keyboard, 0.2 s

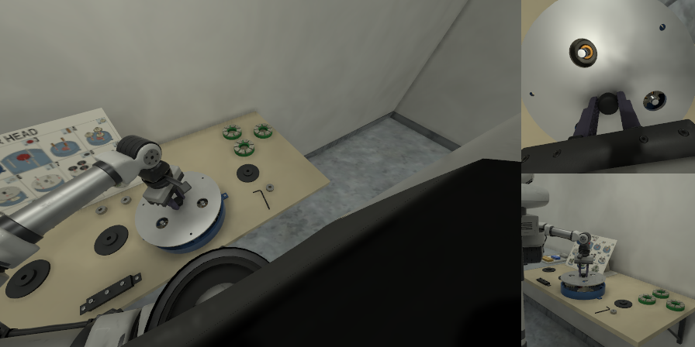R -267 500 274, 0 100 0, -19 0 -98, 29. Base. Camera 603, 0 79 61, 100 0 0

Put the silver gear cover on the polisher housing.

> f10 x29
